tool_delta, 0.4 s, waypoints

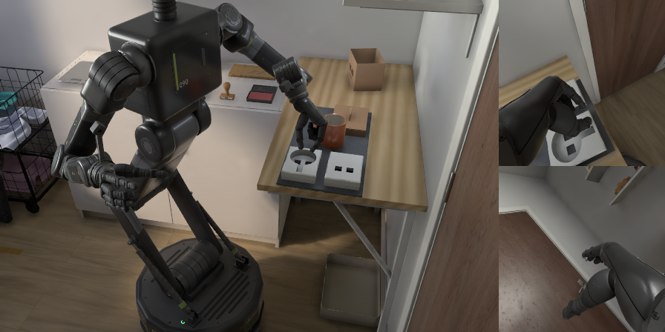R -213 594 752, 95 -10 -28, -30 -38 -88, 96, tips 15 -12 123, 21 106 124, 4 106 125, -13 107 122, -28 104 102. L 157 788 1151, -19 93 -30, -95 -10 30, 8, tips 15 -30 125, 15 -63 125, 6 -44 74, -10 -40 66, -21 -39 60. Base. Camera 928, -1 60 80, 100 1 0

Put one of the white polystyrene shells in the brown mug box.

R500500500500500500500 L440529483512454497501t500501500i500499500m500500499r500500500l500500500
